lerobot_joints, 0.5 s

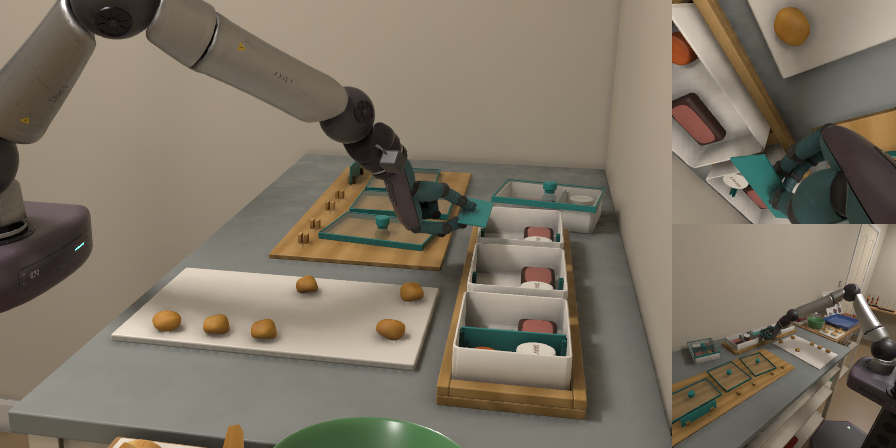R joints 17 51 50 88 -59 20 -150, 702 228 951, 85 50 -19, -21 0 -98, 0, tips 15 40 124, 24 53 125, 6 54 125, -10 43 56, -22 42 51. Torso joints 632. Base. Camera 800 -1045 1322, -21 93 -30, 97 22 0
{"j1.pos": 16.5, "j2.pos": 50.8, "j3.pos": 50.2, "j4.pos": 87.9, "j5.pos": -58.8, "j6.pos": 20.2, "j7.pos": -150.0, "grip.pos": 0, "thumb_x.pos": 15.3, "thumb_y.pos": 39.6, "thumb_z.pos": 124.2, "index_x.pos": 23.7, "index_y.pos": 53.4, "index_z.pos": 124.8, "middle_x.pos": 6.0, "middle_y.pos": 53.8, "middle_z.pos": 125.0, "ring_x.pos": -10.0, "ring_y.pos": 42.5, "ring_z.pos": 56.0, "little_x.pos": -21.9, "little_y.pos": 42.2, "little_z.pos": 50.8, "t1.pos": 631.6, "forward.pos": 0.0, "left.pos": 0.0, "turn_left.pos": 0.0}

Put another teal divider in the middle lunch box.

{"j1.pos": 15.7, "j2.pos": 51.1, "j3.pos": 51.7, "j4.pos": 83.9, "j5.pos": -54.1, "j6.pos": 28.3, "j7.pos": -148.1, "grip.pos": 0, "thumb_x.pos": 16.0, "thumb_y.pos": 51.6, "thumb_z.pos": 119.7, "index_x.pos": 22.7, "index_y.pos": 49.4, "index_z.pos": 123.5, "middle_x.pos": 6.0, "middle_y.pos": 48.9, "middle_z.pos": 122.2, "ring_x.pos": -10.1, "ring_y.pos": 42.8, "ring_z.pos": 55.9, "little_x.pos": -21.5, "little_y.pos": 42.1, "little_z.pos": 50.7, "t1.pos": 631.6, "forward.pos": 0.0, "left.pos": 0.2, "turn_left.pos": 0.0}
